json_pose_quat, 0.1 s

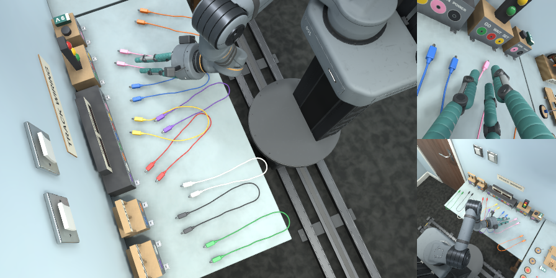R 568 -204 64, 72 -51 -47, 38 -27 88, 26. Base. Camera 575 348 1078, -10 -25 -96, -93 37 0
{"arm": {"position": [0.568, -0.204, 0.064], "rotation": [0.457, 0.760, 0.395, 0.238], "gripper": 0.026}, "base": [0.000, 0.000, 0.000]}

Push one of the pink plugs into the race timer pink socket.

{"arm": {"position": [0.567, -0.216, 0.057], "rotation": [0.456, 0.762, 0.396, 0.234]}}
